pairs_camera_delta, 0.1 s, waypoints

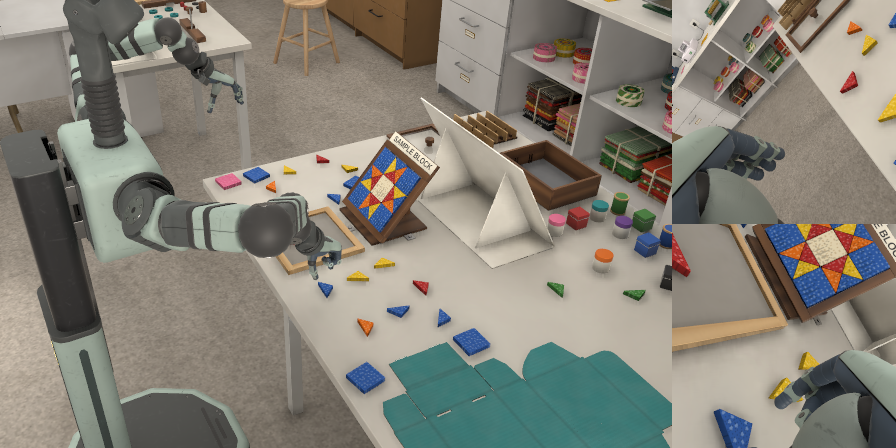R -29 104 1620, 0 82 57, 68 -42 60, 23, tips 12 15 104, 12 64 106, 6 36 62, -8 34 55. L -309 -332 2003, -1 82 57, -79 34 -51, 81, tips 13 10 103, 18 -89 104, 3 -89 105, -11 -90 102. Base. Camera 1929, 0 -82 -57

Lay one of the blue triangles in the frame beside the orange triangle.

R: position x=+4 y=+32 z=+28 rotation rx=+0.3 ry=-0.6 rz=-0.5 grip=-7 thumb thumb_x=+0 thumb_y=+5 thumb_z=+0 index index_x=+0 index_y=-6 index_z=+0 middle middle_x=-1 middle_y=+0 middle_z=-1 ring ring_x=+0 ring_y=+0 ring_z=-1 | L: position x=+0 y=+0 z=+1 rotation rx=+0.2 ry=+0.5 rz=-0.1 | base forward=+0 left=-1 turn_left=+0.0
